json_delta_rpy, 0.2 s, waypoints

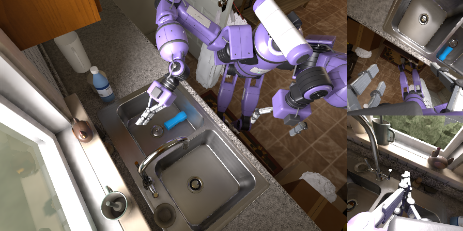R 542 -519 408, 73 -46 -50, -51 -86 5, 0. L 487 -32 454, 0 0 -100, 0 -100 0, 128. Camera 868 -343 1108, -47 -7 -88, -18 98 1

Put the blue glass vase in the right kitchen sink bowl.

{"right": {"position": {"x": -3.3, "y": 1.4, "z": -6.0}, "rotation": {"roll": 0.8, "pitch": 1.2, "yaw": 0.0}, "grip": 0.31}}
